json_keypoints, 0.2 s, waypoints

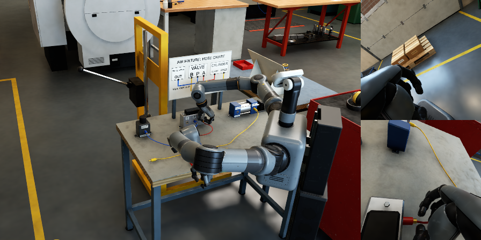R 517 -444 43, 30 -4 -95, -92 -27 -28, 5, tips 18 31 107, 25 62 109, 6 43 75, -13 40 67. L 352 200 99, 3 1 -100, 87 -49 2, 13, tips 17 -26 108, 26 -67 109, 6 -43 75, -13 -40 67. Base. Camera 55 1385 1070, 28 -83 -48, -94 -33 3
{"right": {"points": [480.6, -439.0, 157.2, 528.6, -440.2, 46.5, 505.4, -447.0, 39.4], "thumb": [17.6, 30.9, 107.4], "index": [25.3, 61.6, 108.9], "middle": [5.6, 43.5, 74.8], "ring": [-13.1, 40.0, 66.7]}, "left": {"points": [348.3, 198.3, 218.8, 366.3, 192.0, 99.2, 337.9, 207.9, 98.5], "thumb": [17.2, -26.0, 107.6], "index": [25.8, -66.7, 108.7], "middle": [5.6, -43.5, 74.7], "ring": [-13.1, -40.4, 66.6]}, "base": [0.0, 0.0, 0.000]}

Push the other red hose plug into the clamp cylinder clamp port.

{"right": {"points": [465.6, -422.0, 178.6, 514.5, -421.6, 68.2, 488.8, -429.9, 60.3], "thumb": [17.6, 27.8, 107.4], "index": [25.8, 64.6, 108.9], "middle": [5.6, 43.9, 74.6], "ring": [-13.4, 40.1, 66.4]}, "left": {"points": [348.0, 198.5, 218.9, 366.1, 192.1, 99.3, 337.6, 208.1, 98.6], "thumb": [17.3, -25.8, 107.6], "index": [26.3, -66.7, 108.7], "middle": [5.6, -44.3, 73.9], "ring": [-13.3, -41.2, 66.4]}, "base": [-0.1, 0.0, 0.000]}
